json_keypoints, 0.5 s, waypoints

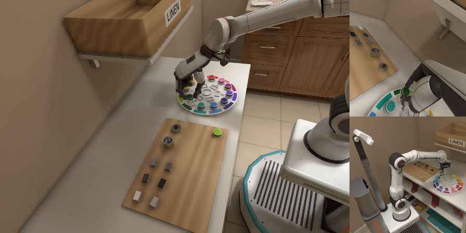R 623 106 878, 0 2 -100, 84 55 1, 14, tips 21 42 176, 22 91 178, 9 64 89, -15 61 79, -31 60 72. Camera 283 663 1438, 43 -54 -72, -85 -52 -11
{"arm": {"points": [623.3, 103.5, 997.6, 608.7, 96.5, 877.5, 636.9, 114.9, 877.7], "thumb": [21.5, 42.3, 176.0], "index": [22.1, 90.5, 177.6], "middle": [9.2, 64.1, 89.1], "ring": [-14.7, 60.8, 79.3], "little": [-31.2, 59.6, 72.0]}}

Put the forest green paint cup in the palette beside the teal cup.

{"arm": {"points": [628.0, 91.4, 981.2, 620.0, 87.3, 861.1, 636.8, 98.2, 861.3], "thumb": [22.2, 50.9, 174.0], "index": [22.9, 83.0, 175.6], "middle": [9.2, 63.8, 89.1], "ring": [-15.1, 61.4, 79.0], "little": [-30.4, 59.2, 72.4]}}
